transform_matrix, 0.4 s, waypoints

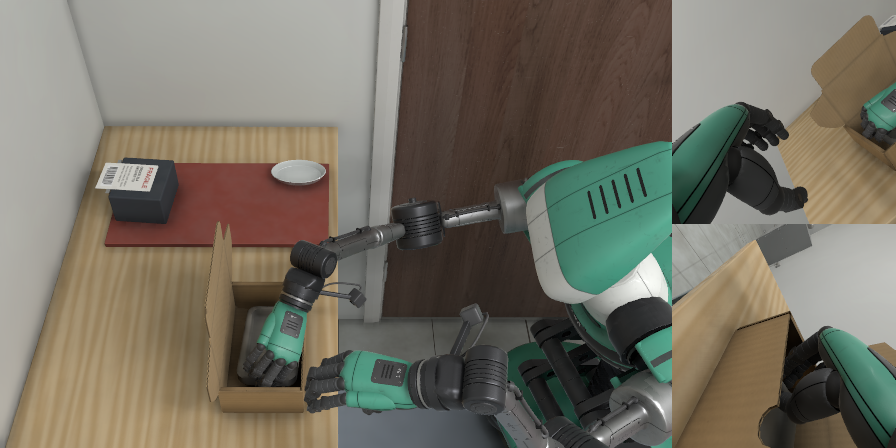R 820 0 861, 52 6 -85, 27 94 22, 7, tips 15 34 124, 21 56 126, 4 57 125, -12 48 121, -27 51 110. L 741 199 1103, 33 -19 -92, -79 48 -38, 60, tips 15 -9 124, 21 -84 126, 4 -85 125, -12 -85 122, -28 -86 109. Base. Camera 896 686 2024, -19 -64 -75, -96 28 0
right matrix: -0.812 0.268 0.518 0.820 0.344 0.937 0.055 0.000 -0.471 0.223 -0.853 0.861; gripper: 0.007; thumb: 0.015 0.034 0.124; index: 0.021 0.056 0.126; middle: 0.004 0.057 0.125; ring: -0.012 0.048 0.121; little: -0.027 0.051 0.110
left matrix: -0.515 -0.790 0.334 0.741 -0.857 0.479 -0.188 0.199 -0.012 -0.383 -0.924 1.103; gripper: 0.060; thumb: 0.015 -0.009 0.124; index: 0.021 -0.084 0.126; middle: 0.004 -0.085 0.125; ring: -0.012 -0.085 0.122; little: -0.028 -0.086 0.109
base: 0.000 0.000 0.000

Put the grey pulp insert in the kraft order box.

right matrix: -0.807 0.265 0.528 0.821 0.362 0.928 0.088 0.000 -0.466 0.262 -0.845 0.844; gripper: 0.000; thumb: 0.017 0.054 0.117; index: 0.020 0.041 0.120; middle: 0.004 0.051 0.123; ring: -0.012 0.049 0.122
left matrix: -0.517 -0.789 0.333 0.741 -0.856 0.481 -0.188 0.199 -0.012 -0.382 -0.924 1.103; middle: 0.004 -0.084 0.125
